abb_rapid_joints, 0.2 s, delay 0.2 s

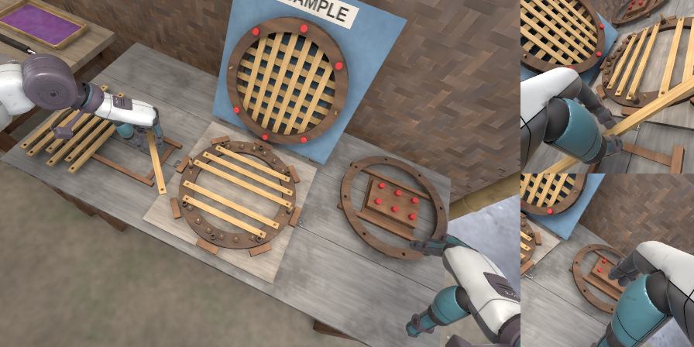R joints 137 84 -68 133 86 -89 48, 554 -359 277, 0 0 -100, 100 0 0, 119, tips 21 -14 152, 30 130 154, 6 130 155. L joints 148 75 -111 114 105 -47 -15, 689 304 103, 4 -6 -100, -65 76 -8, 0, tips 29 -45 154, 31 -78 157, 7 -50 80. Torso joints 278. Base. Camera 386 -57 729, 48 7 -87, 37 -92 13
T_ROB_R: MoveAbsJ [137.5,84.5,-68.1,132.9,85.7,-88.9,48.0], vmax, fine, tool0;
T_ROB_R: g_MoveTo 119.0;
T_ROB_R: Set_thumb [21.3,-13.6,151.9];
T_ROB_R: Set_index [29.9,129.6,153.6];
T_ROB_R: Set_middle [5.8,130.3,154.5];
T_ROB_L: MoveAbsJ [147.8,74.7,-111.0,114.1,105.5,-47.3,-15.5], vmax, fine, tool0;
T_ROB_L: g_MoveTo 0.0;
T_ROB_L: Set_thumb [29.2,-45.0,154.0];
T_ROB_L: Set_index [31.1,-77.7,157.3];
T_ROB_L: Set_middle [7.3,-50.2,80.5];
Set_torso [278.3];
Set_base [0.0,0.0,0.0];

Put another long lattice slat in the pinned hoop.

T_ROB_R: MoveAbsJ [137.6,84.4,-68.0,132.8,85.8,-89.0,48.0], vmax, fine, tool0;
T_ROB_R: Set_thumb [21.2,-13.5,151.9];
T_ROB_R: Set_index [30.0,129.5,153.6];
T_ROB_L: MoveAbsJ [150.9,68.7,-114.3,124.4,77.3,-45.9,30.0], vmax, fine, tool0;
T_ROB_L: Set_thumb [30.1,-53.9,151.6];
T_ROB_L: Set_index [30.5,-69.2,155.2];
T_ROB_L: Set_middle [7.3,-50.3,80.5];
Set_torso [276.9];
Set_base [-0.1,0.0,0.0];
